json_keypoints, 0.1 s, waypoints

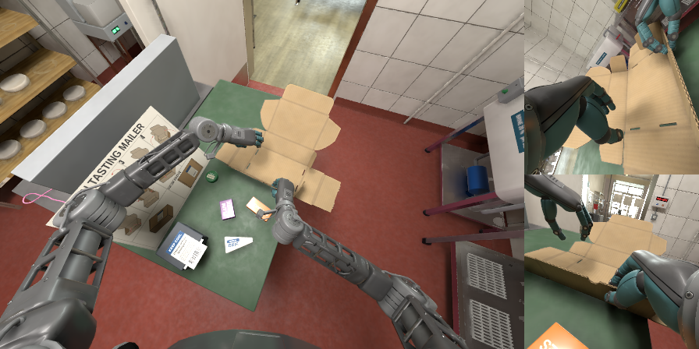R 461 -22 908, 37 31 -88, 91 -32 27, 0, tips 15 41 124, 19 53 124, 4 54 124, -12 53 121. L 617 83 959, 36 -15 -92, -6 98 -18, 40, tips 15 -19 125, 21 -74 126, 4 -74 126, -12 -75 122. Base. Head 5 66. Camera 219 5 1567, 41 3 -91, 8 -100 0
{"right": {"points": [416.1, -59.2, 1012.8, 451.7, -19.1, 905.0, 469.8, -25.6, 910.4], "thumb": [15.1, 40.9, 123.8], "index": [19.3, 52.8, 124.5], "middle": [3.6, 53.6, 124.5], "ring": [-12.2, 53.3, 121.4]}, "left": {"points": [574.7, 101.3, 1069.2, 615.7, 112.5, 953.1, 619.1, 54.0, 963.9], "thumb": [15.3, -19.5, 124.6], "index": [20.7, -74.2, 125.8], "middle": [4.0, -74.0, 125.6], "ring": [-12.4, -75.1, 121.7]}, "base": [0.0, 0.0, 0.000], "head": [0.081, 1.152]}

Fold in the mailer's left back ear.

{"right": {"points": [414.6, -105.8, 1006.9, 443.5, -61.6, 898.6, 463.2, -65.9, 904.2], "thumb": [19.3, 70.4, 108.4], "index": [19.3, 36.7, 117.5], "middle": [4.1, 46.2, 120.2], "ring": [-11.4, 48.6, 119.0]}, "left": {"points": [606.9, 118.4, 1067.0, 612.0, 121.8, 943.5, 640.8, 71.5, 957.7], "thumb": [15.5, -19.1, 124.6], "index": [20.6, -74.4, 125.8], "middle": [4.1, -73.4, 125.5], "ring": [-12.4, -75.2, 121.7]}, "base": [-0.1, -0.2, 0.000], "head": [0.071, 1.150]}
